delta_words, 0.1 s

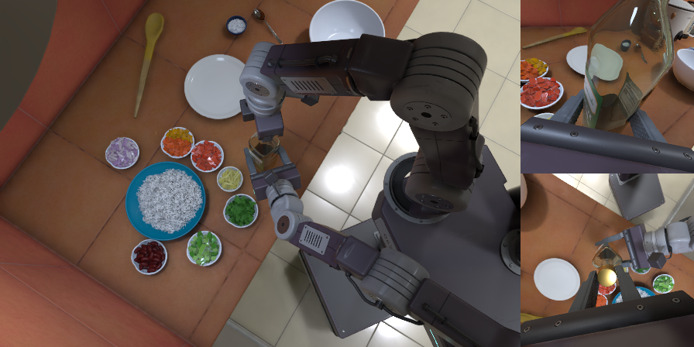R 11 854 307, 1 100 1, 19 1 -98, 32. L 7 1051 320, -26 50 83, 95 1 30, 70. Camera 1144, 0 97 24, 100 0 0

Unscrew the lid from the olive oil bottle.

R up 1 near 1 tipnear 1 ccw 27 close 32 L right 0 tipaway 0 close 10
